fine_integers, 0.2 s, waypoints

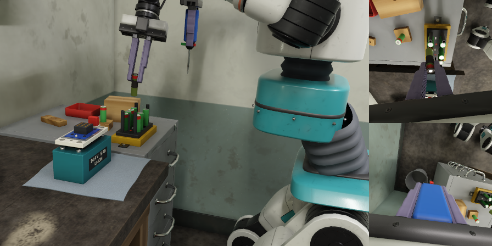R 448 -272 258, 0 0 -100, -25 97 0, 42. L 485 34 167, -2 34 -94, -94 -32 -9, 17. Base. Camera -1 836 329, 36 -89 -29, -92 -40 7
44810,-27223,25761,-3911,31149,48,4186,48460,3357,16718,-23328,16468,3148,1699,0,0,0

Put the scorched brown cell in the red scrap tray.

44795,-27208,25894,-3911,31148,39,3204,52329,2257,15527,-25611,14871,276,1122,1,-1,-1
